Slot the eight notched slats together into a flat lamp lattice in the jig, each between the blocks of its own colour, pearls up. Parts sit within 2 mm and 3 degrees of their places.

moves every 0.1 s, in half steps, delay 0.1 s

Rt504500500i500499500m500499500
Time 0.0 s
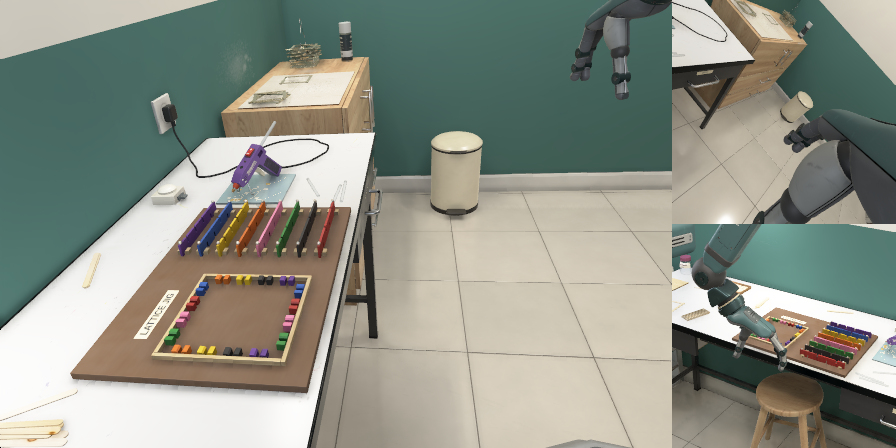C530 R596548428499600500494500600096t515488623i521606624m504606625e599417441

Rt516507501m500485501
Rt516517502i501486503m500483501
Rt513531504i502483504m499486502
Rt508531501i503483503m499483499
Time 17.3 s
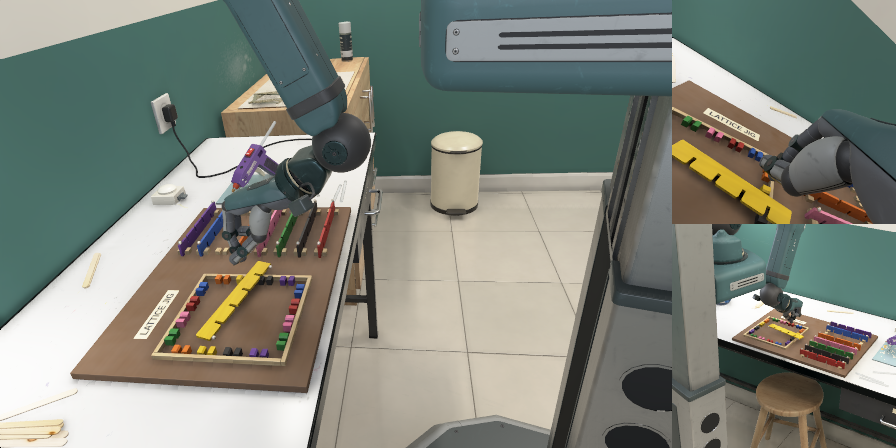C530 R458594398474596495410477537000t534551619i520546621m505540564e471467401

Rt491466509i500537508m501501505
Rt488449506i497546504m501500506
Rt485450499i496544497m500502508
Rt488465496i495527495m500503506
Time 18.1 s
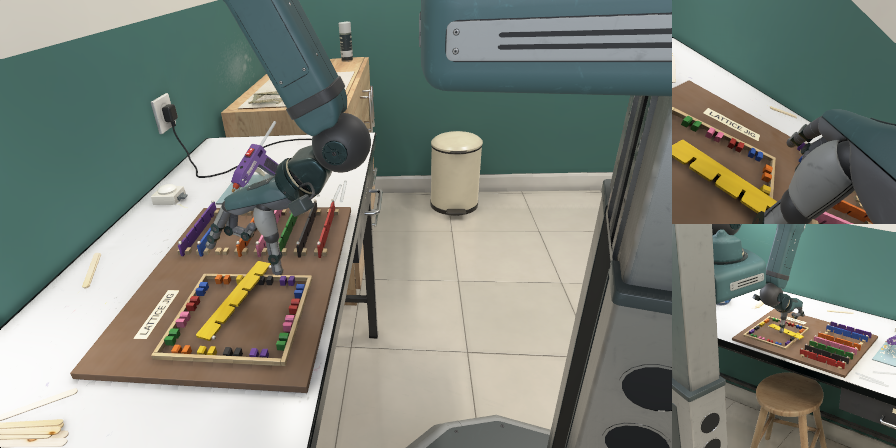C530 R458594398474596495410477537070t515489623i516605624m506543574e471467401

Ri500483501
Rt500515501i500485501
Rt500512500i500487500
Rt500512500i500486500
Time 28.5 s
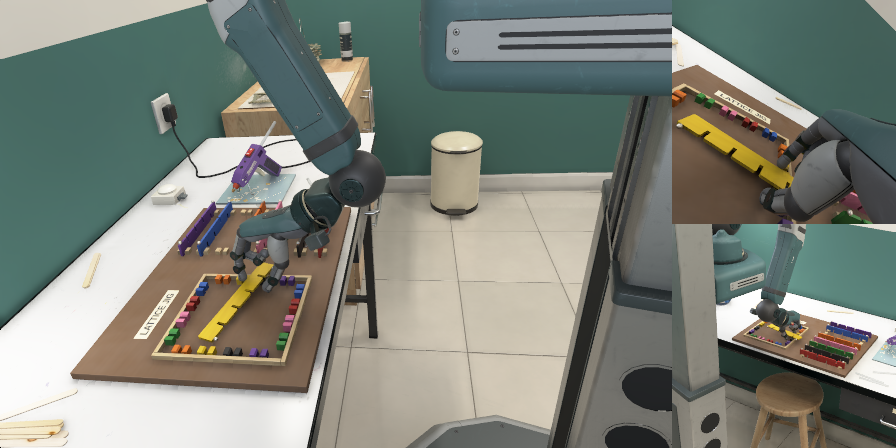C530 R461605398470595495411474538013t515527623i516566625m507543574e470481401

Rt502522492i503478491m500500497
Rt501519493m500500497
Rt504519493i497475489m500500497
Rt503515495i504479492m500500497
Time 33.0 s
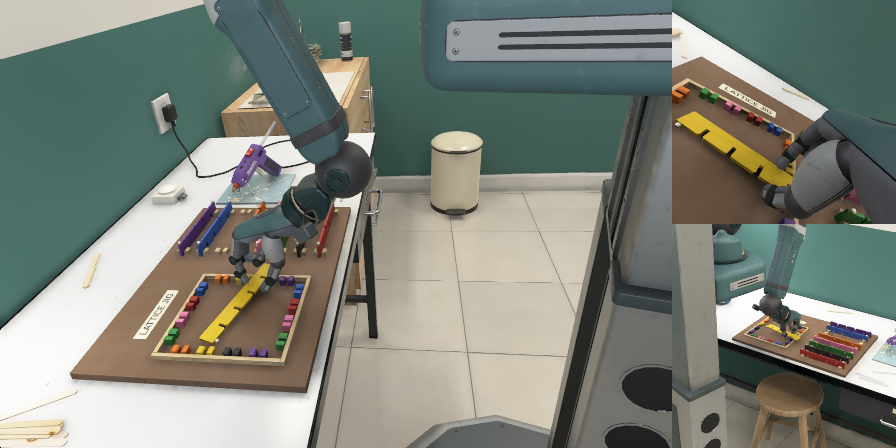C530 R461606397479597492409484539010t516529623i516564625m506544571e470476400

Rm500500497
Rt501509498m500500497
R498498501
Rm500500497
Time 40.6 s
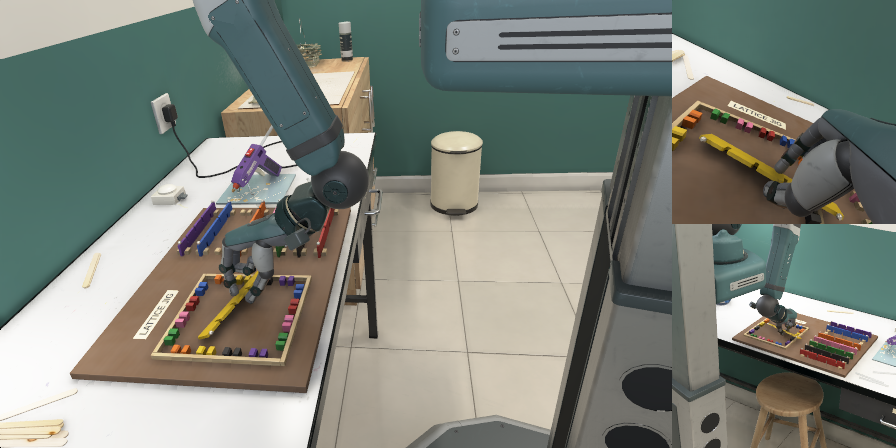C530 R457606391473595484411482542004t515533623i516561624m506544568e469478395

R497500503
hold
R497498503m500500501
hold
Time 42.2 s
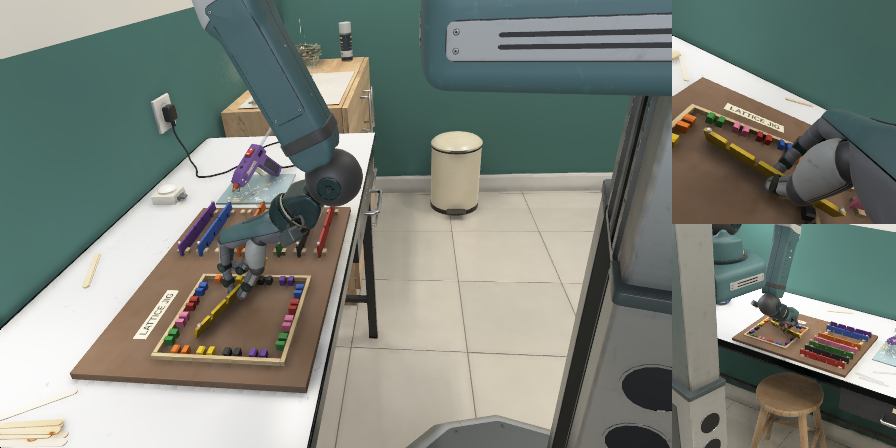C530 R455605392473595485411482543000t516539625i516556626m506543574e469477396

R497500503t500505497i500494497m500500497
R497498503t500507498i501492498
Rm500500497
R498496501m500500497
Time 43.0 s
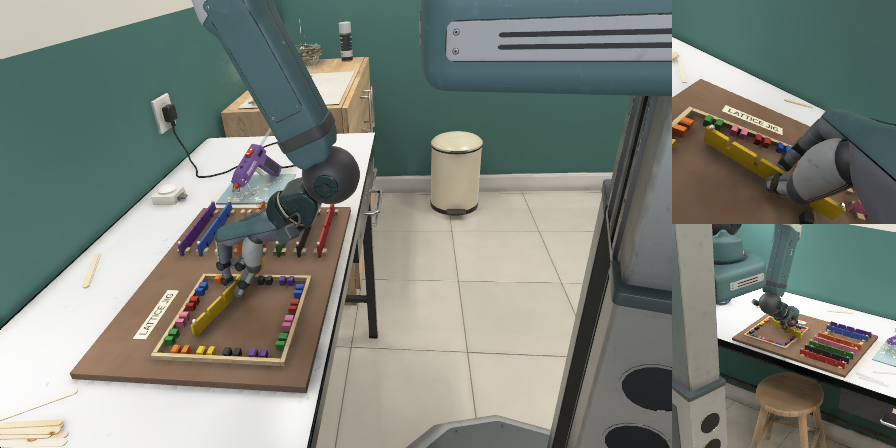C530 R454604392473595485411482543000t515540624i516555626m506544568e469476396

R500490500
R502490499
R500490500m500501498
R498490501
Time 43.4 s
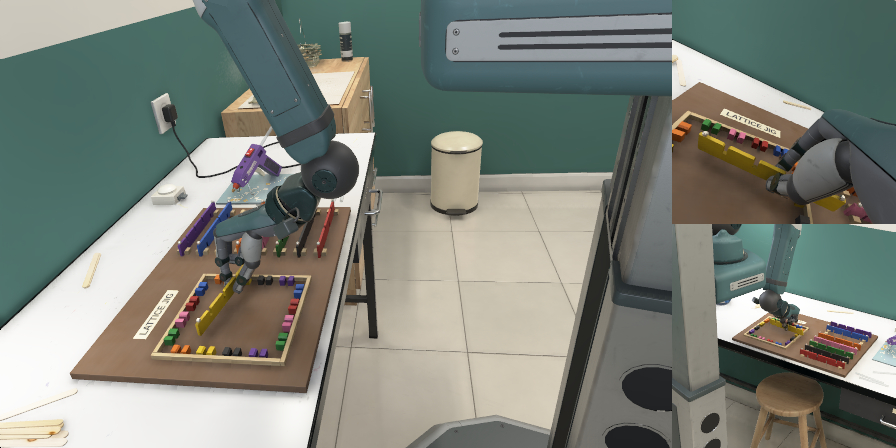C530 R454602392474595485411482543000t515540624i516555626m506544566e469474396

R500490500
hold
R500496500
hold
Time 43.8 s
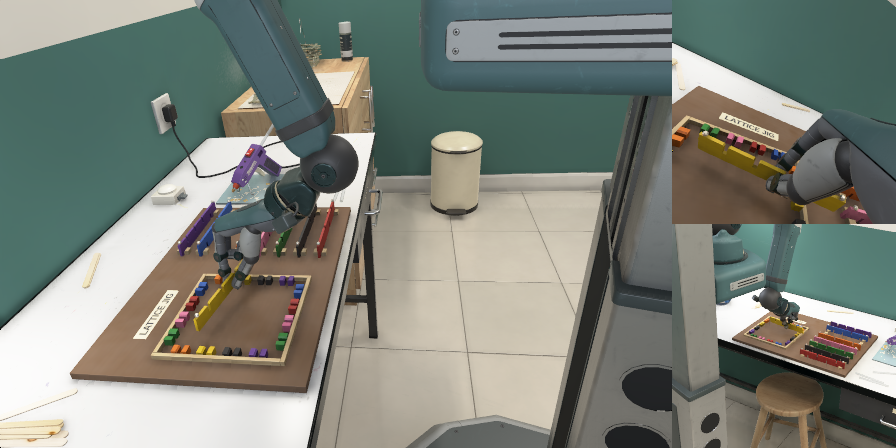C530 R454600392473595485411482543000t515540624i516555626m506545564e469472396

hold
hold
R500496500
R500492500
R500490497502498499500
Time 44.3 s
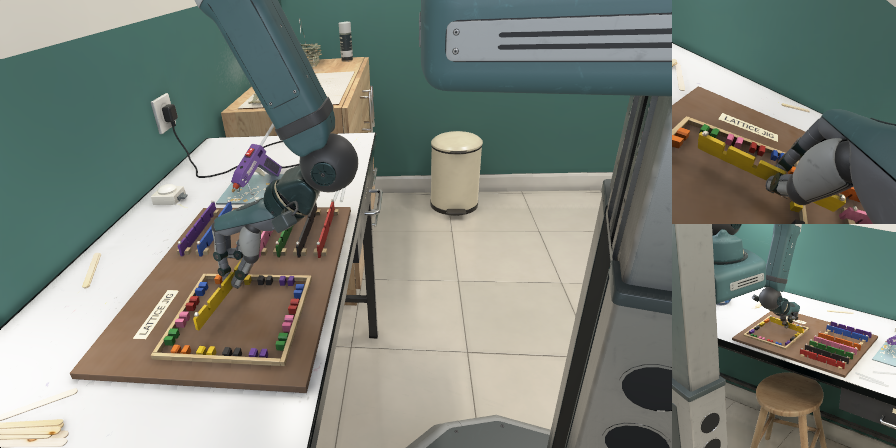C530 R454600392473595485411482543000t515540624i516555626m506545564e469471396

R498490494502496496500
R498492491503494495500
R498496488505490493500
R496496485505490491500
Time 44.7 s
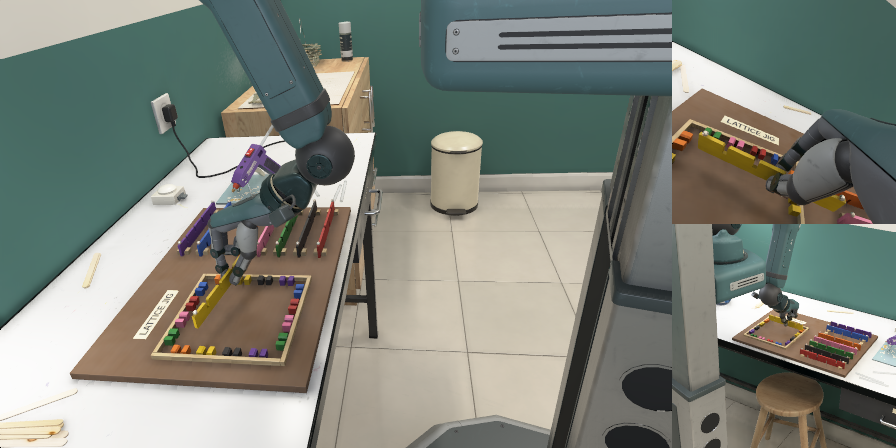C530 R454598391476596485410484540000t515540624i516555626m506545564e469468395

R496496485505490491500
R496496485506490492500
R496496485506488492500
R496496485504490492500
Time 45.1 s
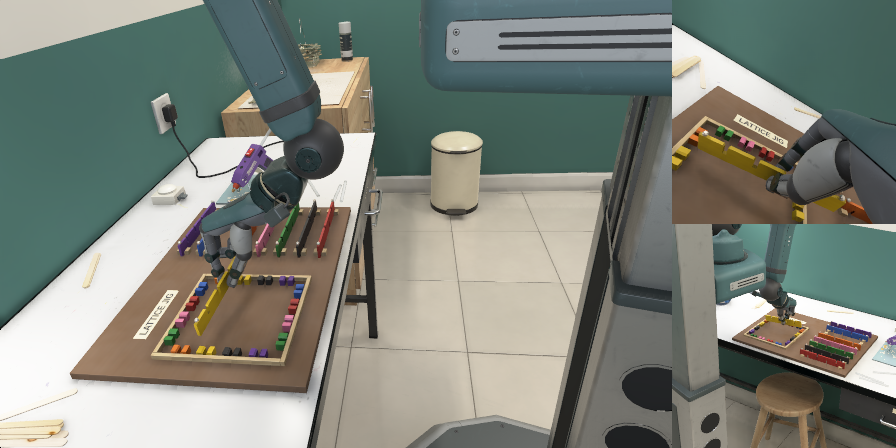C530 R453597388483598488406488532000t515540624i516555626m506545564e469464392

R497496487504490492500
R498498491503492495500
R498500494502494496500
R498502494502496496500
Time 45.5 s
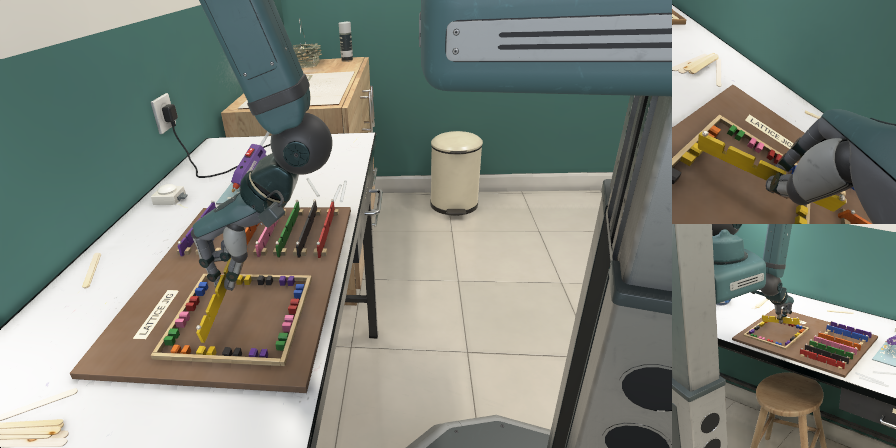C530 R453597386490599490403492525000t515540624i516555626m506545564e470461389

R499504496
R499502498500498500500
Rt502506498
hold
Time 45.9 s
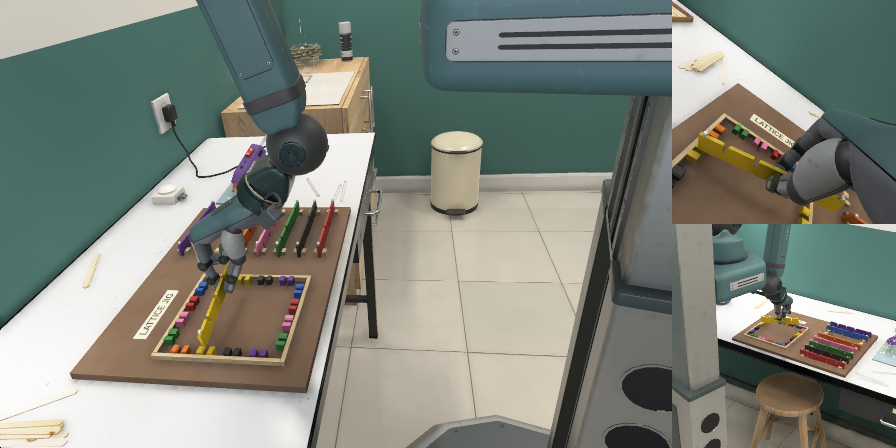C530 R452597385492599491403494522000t515540624i516555626m506545564e470460389

hold
R500502500
R500504500
R500506500
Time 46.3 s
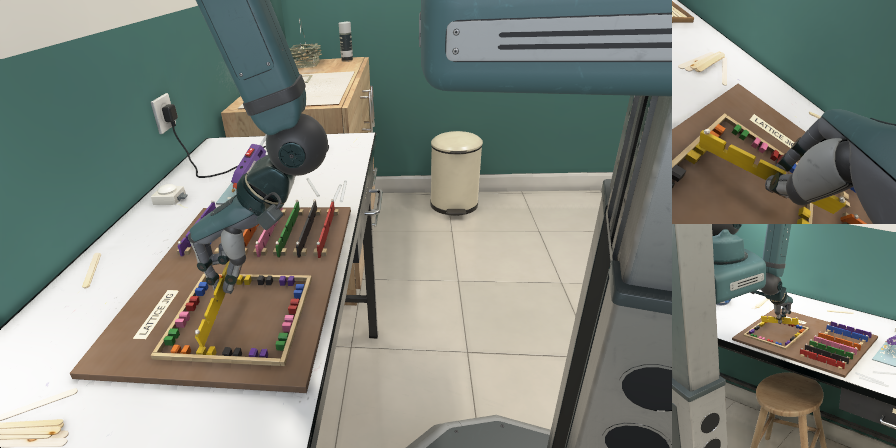C530 R452597385492599491403494522000t516540624i516555626m506545564e470460388

R500508500
R500512500
R501512502500500500500
R501512502
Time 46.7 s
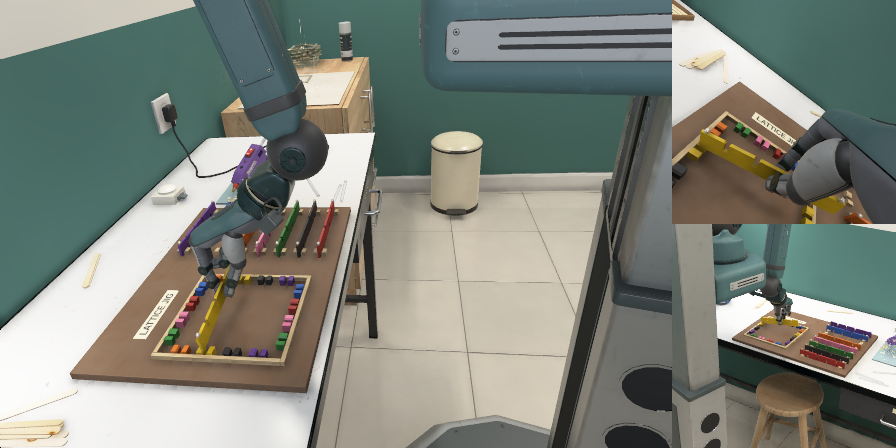C530 R452599385491599491403494522000t516540624i516555626m506545564e469462388

R500512500
R500514500
R500512500
R500510500
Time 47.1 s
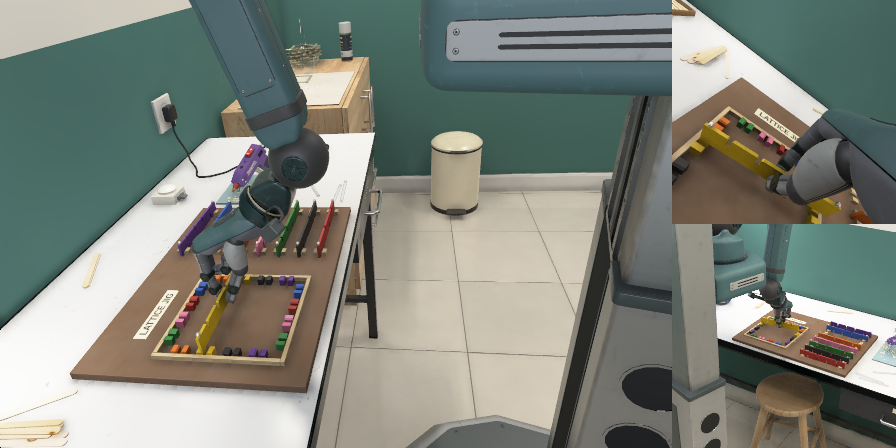C530 R452602385491599491403494522000t516540624i516555626m506545564e469465389

R501508502
R501506502
R500506500
hold
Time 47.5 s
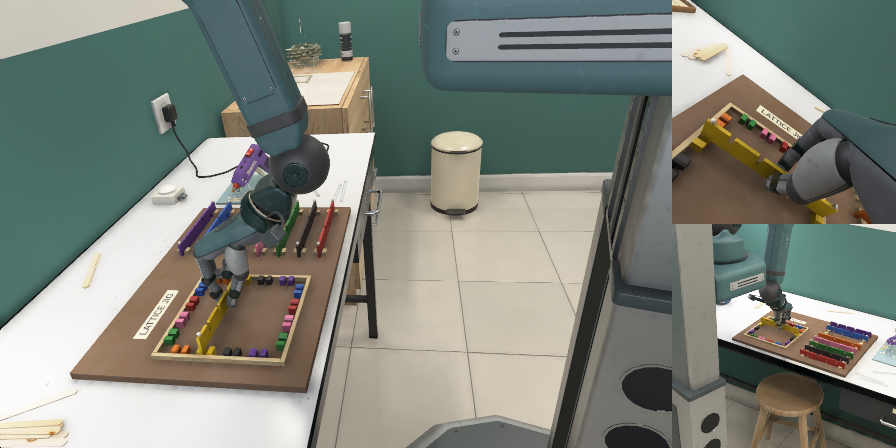C530 R452604385491599491403494522000t516540624i516555626m506545564e469467389

hold
hold
R501500502501500502500
hold
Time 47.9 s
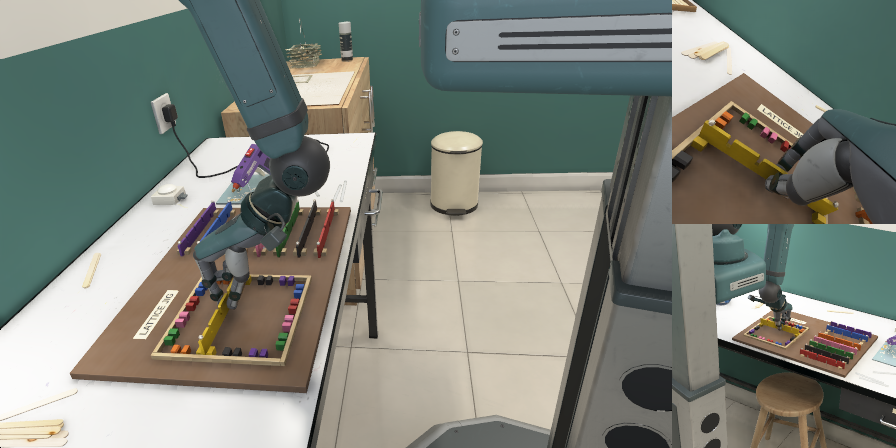C530 R452604385491599491403494522000t516540624i516555626m506545564e469468389

R500502500501500502500
R500504500
R500506500501500502500
R500506500
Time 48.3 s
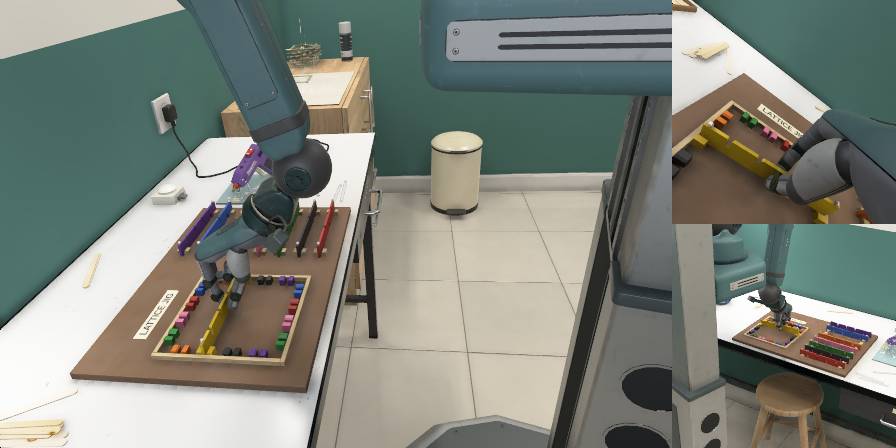C530 R452605385490599491403493522000t516540624i516555626m506545564e468469389

R500506500
R501504502
R501502502
hold
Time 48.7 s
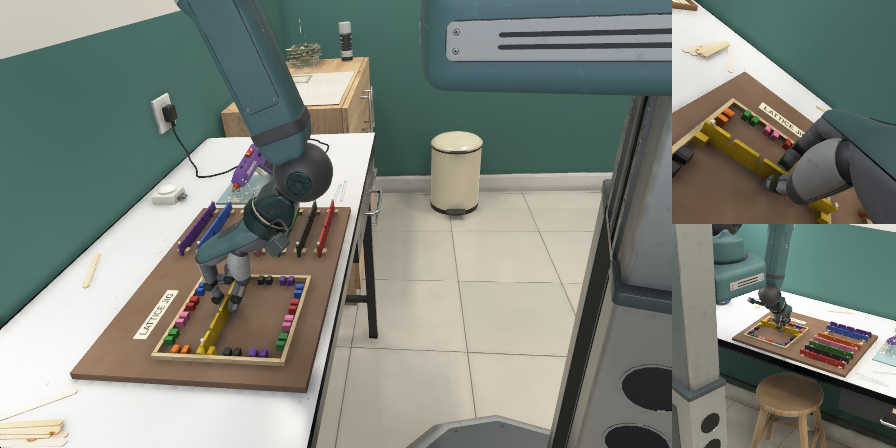C530 R452606385490599492403492522000t516540624i516555626m506545564e468470389

Rt500506498i501493497
hold
Rt500504499i501495498
Rt500502500i500498500
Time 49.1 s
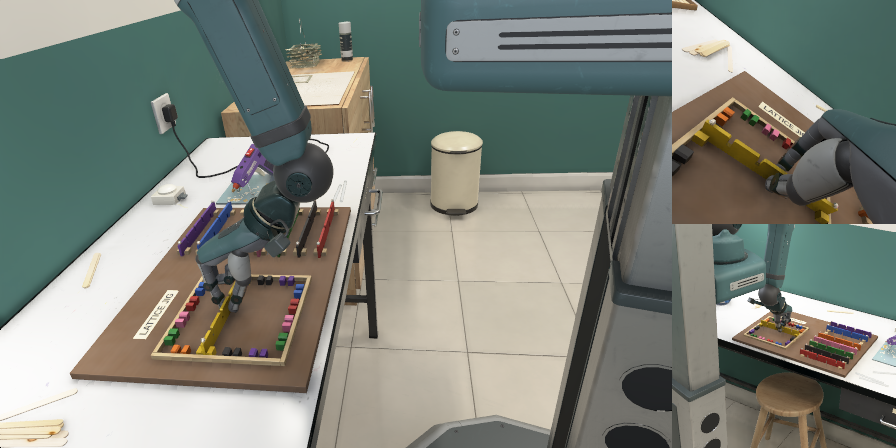C530 R452606385490599492403492522000t516540624i516554625m506545564e468470389

Rt500499500i500501500
Rt501497500i500503500
Rt500495500i499505500
Rt500491500i499509500m500501503
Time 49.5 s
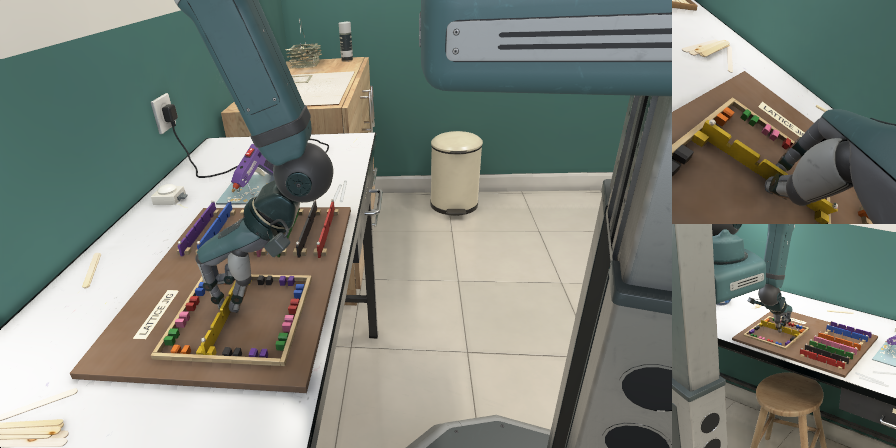C530 R452606385490599492403492522000t516538625i516556626m506545564e468470389

Rt499493500i499507500m500501504
Ri500504500m500500505
Ri500501500
Rm500497505
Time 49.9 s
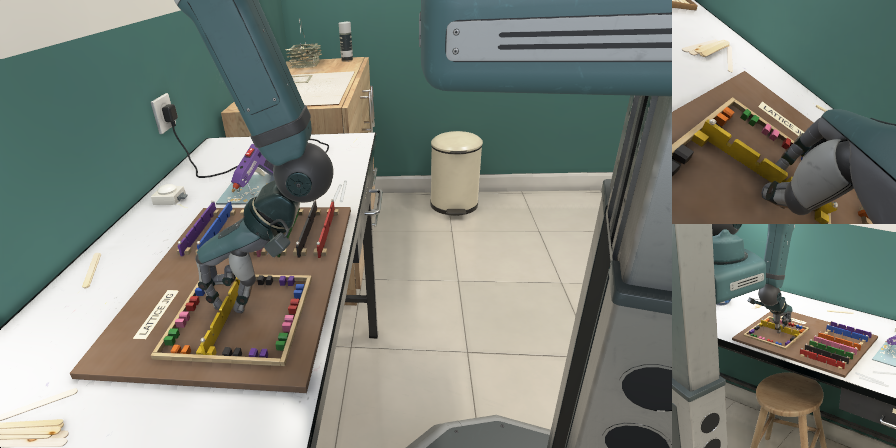C530 R452606385490599492403492522008t515531625i515563626m506545567e468470389

Rm500498504
Rm500499504
hold
hold
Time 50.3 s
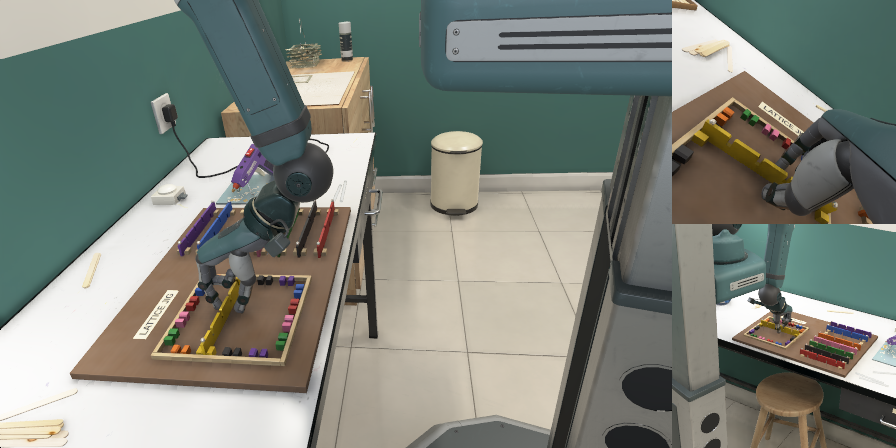C530 R452606385490599492403492522008t515530624i516564626m506543573e468470389

R500490500
R500476500
R502460499
R500450503499502498500
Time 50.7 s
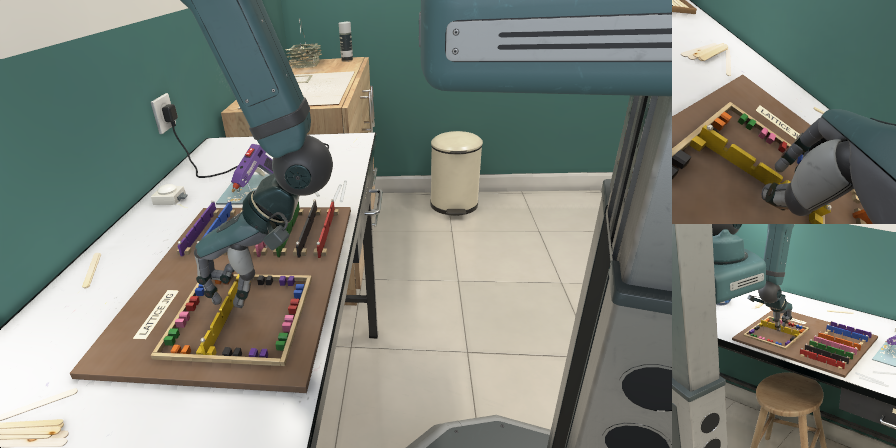C530 R452603385490599492403492522008t515530624i516564626m506543574e469468389

R508456522491516492500
R516468544483532486500
R520484559478544479500
R521496563477548478500
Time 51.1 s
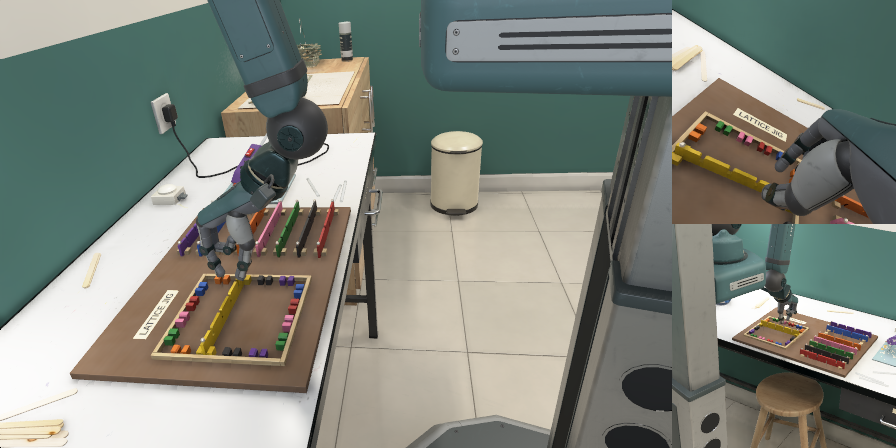C530 R455594391495599484407502538008t515530624i516564626m506543574e471456393

R522500565478550479500
R525500568478552479500
R524500571478554479500
R526502569478554479500
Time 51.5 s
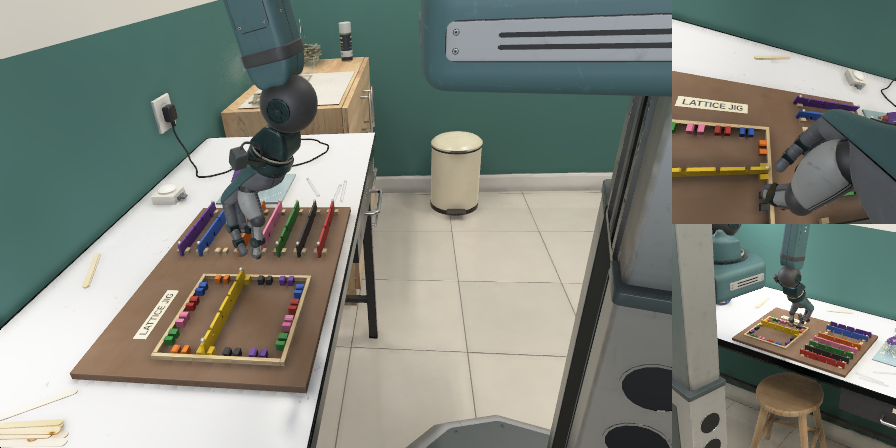C530 R460594404501594466431525568008t515530624i516564626m506543574e476451405

R526502567479554481500
R527500568480554482500
R527500568482554481500
R527502568482552481500
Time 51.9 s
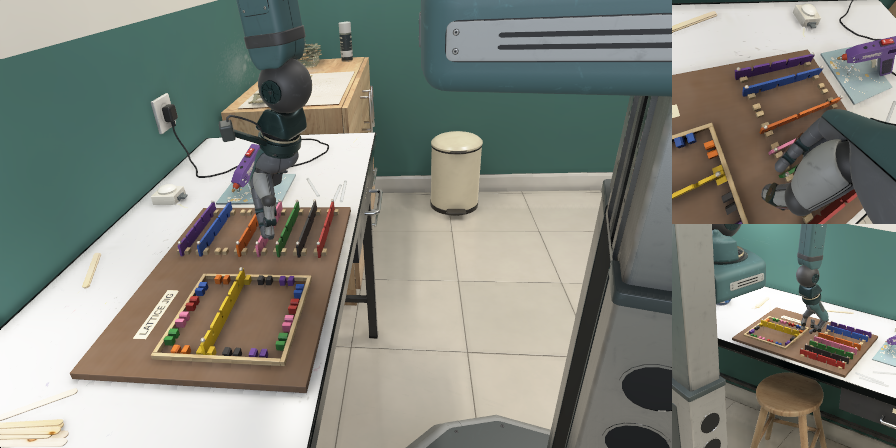C530 R466594417497588452468545584008t515530624i516564626m506543574e482448417

R529502567482552481500
R529500564482554481500
R525502559485550481500
R522506552486542483500
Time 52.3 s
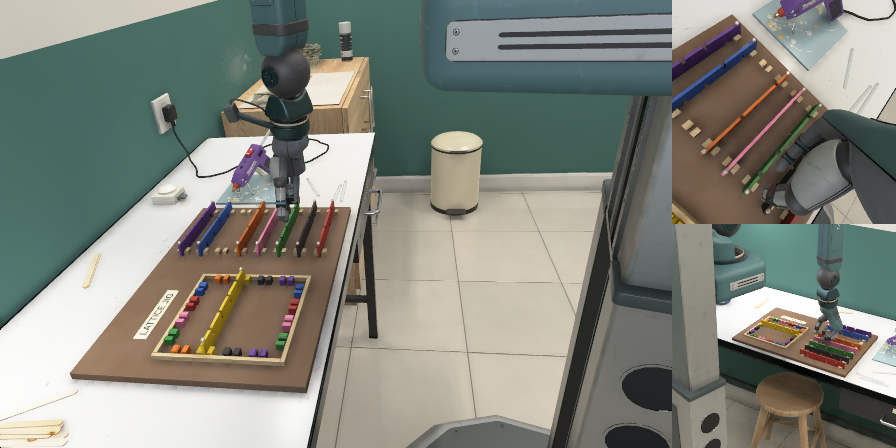C530 R471594431487581443510558581008t515530624i516564626m506543574e488447428

R515516537490530488500
R509522521495518494500
R504520507497508497500
R501516502
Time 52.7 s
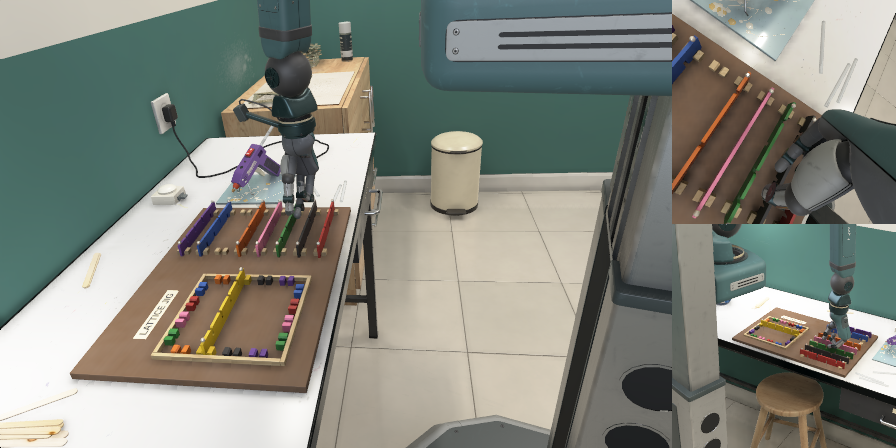C530 R474598438482579441530561573008t515530624i516564626m506543574e492451434

hold
hold
R499500498
hold
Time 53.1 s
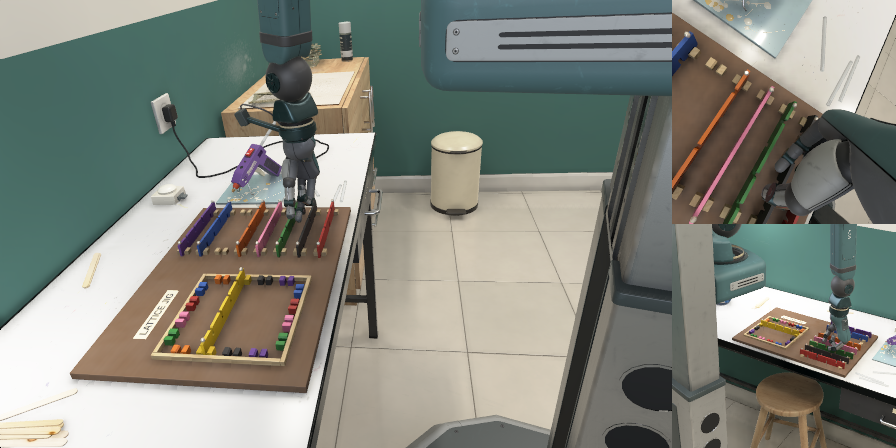C530 R474599438482579441530562573008t515530624i516564626m506543574e492453435

Rt507506501i503496500m499497493
Rt513519495i504486496m499498492
Rt513520495i504486496m499498492
Rt510515494i502488496m500499495
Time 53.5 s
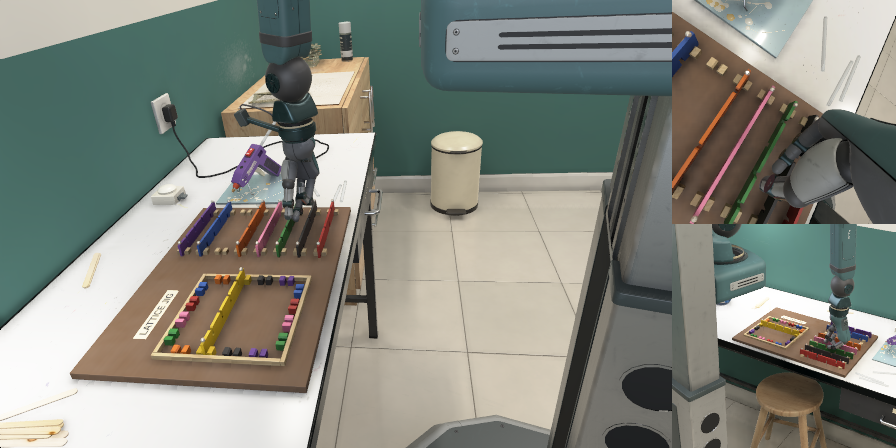C530 R474599438482579441530562573000t524540623i519555624m506541567e492453435

Rt508508497i501494498
Rt507506497
Rt505505498
Rt504502498
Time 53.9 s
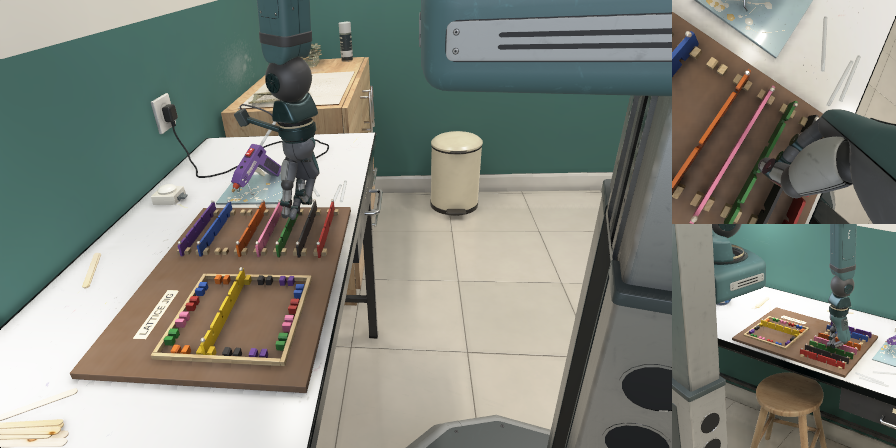C530 R474599438482579441530562573000t534549620i520549622m506540564e492453435

Rt504501499
hold
Rt503500500
Rt503500499
Rt503500499
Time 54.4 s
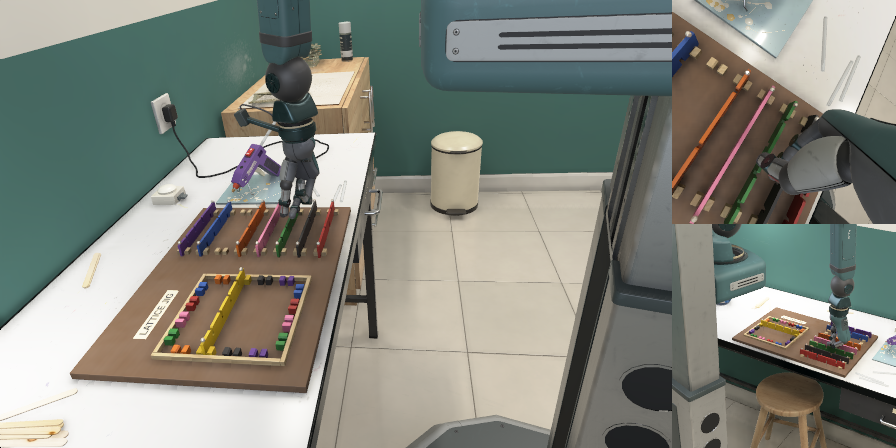C530 R474599438482579441530562573000t539551618i520548621m506540564e492453435

Rt498500500
Rt503500499
Rt504500499
Rt504500499
Rt503500500
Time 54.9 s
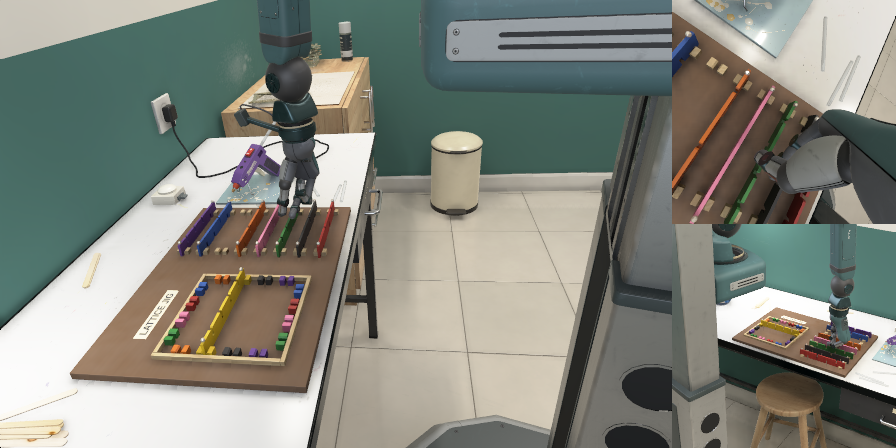C530 R474599438482579441530562573000t543551617i520548621m506540564e492453435

Rt503500500
hold
hold
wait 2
R500506500
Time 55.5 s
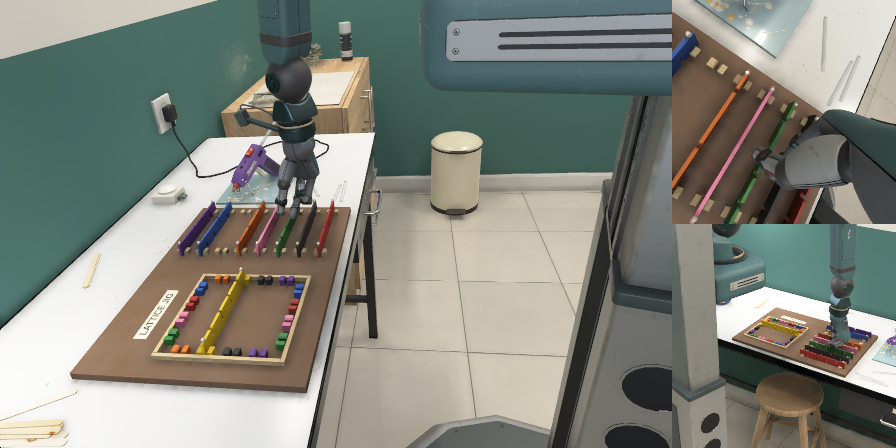C530 R474599438482579441530561573000t547551617i520548621m506540564e492453435

R500512500500502500500
R501518502
R501520502
R498518501
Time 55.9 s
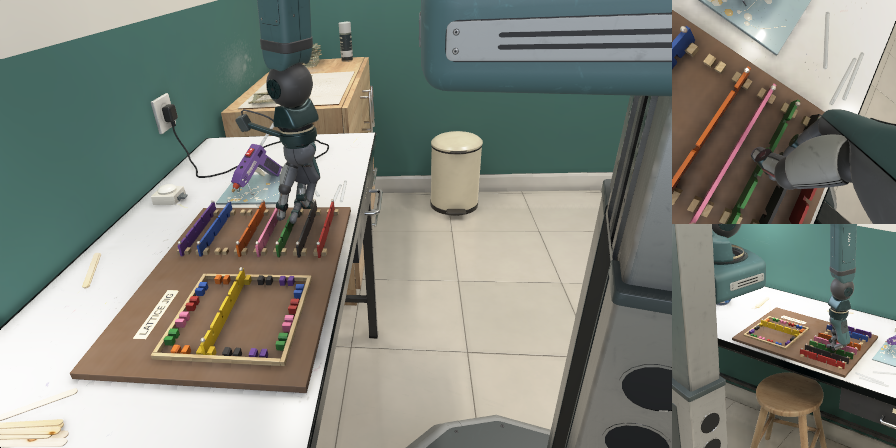C530 R474602438481579441531562573000t547551617i520548621m506540564e491456435

R494512499
R494506499501498502500
R497502500
R498500501500500500500
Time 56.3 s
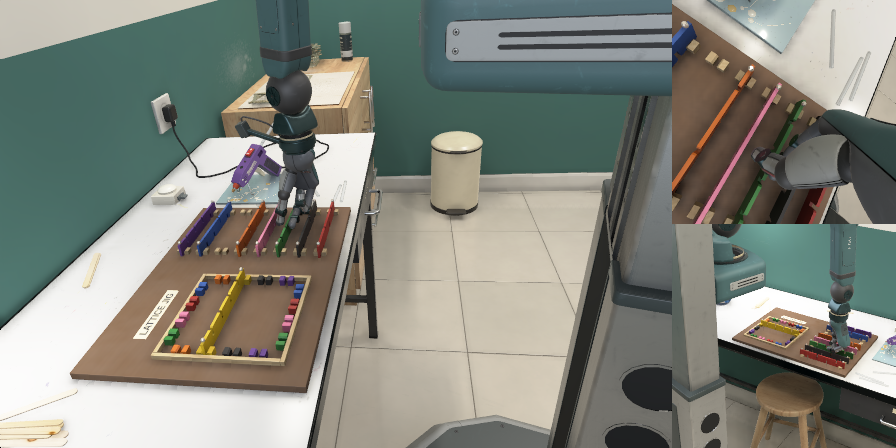C530 R473604438481579441530561573000t547551617i520548621m506540564e490458435

R500500500
hold
hold
Rt495500501
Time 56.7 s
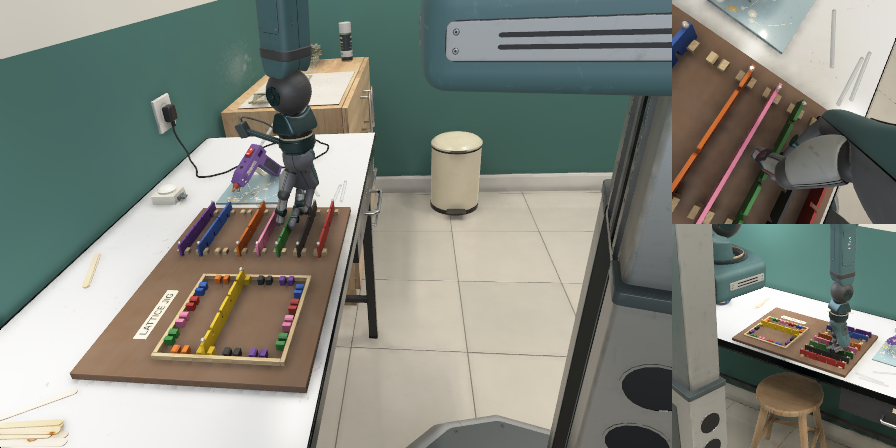C530 R473604438481579441530561573000t547551617i520548621m506540564e490459435

hold
Rt495500501
Rt495500501
Rt495500501
